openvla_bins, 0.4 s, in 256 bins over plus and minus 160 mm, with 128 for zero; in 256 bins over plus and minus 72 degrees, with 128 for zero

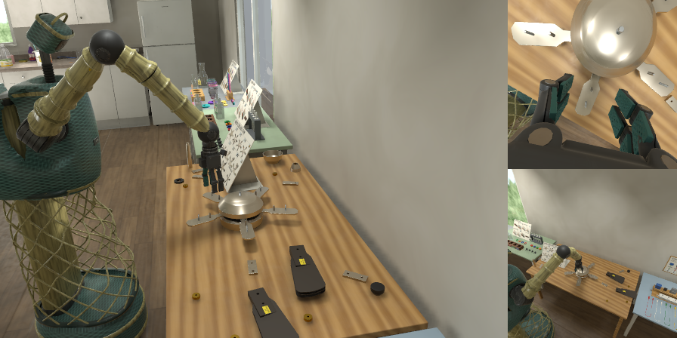R -168 68 1802, 5 92 38, 51 31 -81, 70. Base. Camera 1708, -4 -92 -39

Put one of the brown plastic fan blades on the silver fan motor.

128 128 129 128 128 128 159 200 132 140
